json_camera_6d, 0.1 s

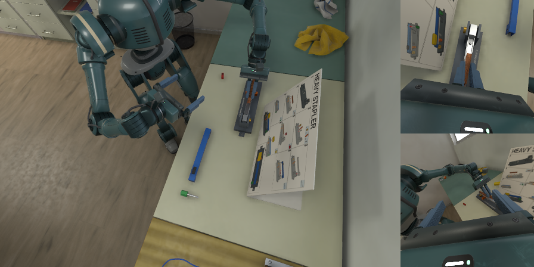R -42 -145 709, 67 -58 46, 73 64 -26, 110. L 214 -164 937, -8 89 45, -95 -21 24, 11. Base. Camera 851, -11 -47 -88
{"right": {"position": [-0.042, -0.145, 0.709], "rotation": [0.143, -0.507, -0.850, 0.728, 0.635, -0.256], "gripper": 0.110}, "left": {"position": [0.214, -0.164, 0.937], "rotation": [-0.302, 0.412, -0.859, -0.950, -0.205, 0.236], "gripper": 0.011}, "base": [0.000, 0.000, 0.000]}

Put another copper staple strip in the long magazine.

{"right": {"position": [-0.042, -0.145, 0.709], "rotation": [0.143, -0.507, -0.850, 0.728, 0.635, -0.256], "gripper": 0.110}, "left": {"position": [0.216, -0.164, 0.941], "rotation": [-0.299, 0.419, -0.857, -0.951, -0.208, 0.230], "gripper": 0.007}, "base": [0.000, 0.000, 0.000]}
